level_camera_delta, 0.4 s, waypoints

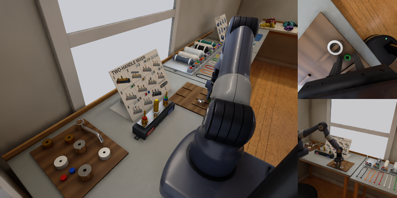R 421 631 832, 0 100 0, 48 0 -88, 36. Base. Camera 655, 2 61 79, 100 -3 0

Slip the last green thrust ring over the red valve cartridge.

R499501499500500500474 B500500500
